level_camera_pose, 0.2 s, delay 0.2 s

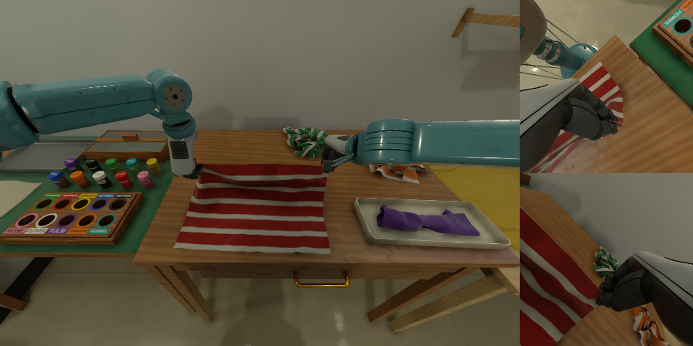R 184 345 402, -1 98 20, -7 -20 98, 0, tips 14 41 125, 21 48 125, 6 48 126. L -185 345 402, -2 79 61, -3 -61 79, 0, tips 13 -39 125, 21 -47 125, 4 -46 125. Base. Head 0 42. Camera 1308, 0 67 74, 100 0 0
R546586351499598520493480598000t500500500i500500500m500500500 L454586350498579561497439579000t500500500i500500500m500500500 B500500500 E500500

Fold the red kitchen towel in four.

R546586350499598521493479598000t505530485i497479489m498489493 Lt506468485i497520490m502510494 B438499502
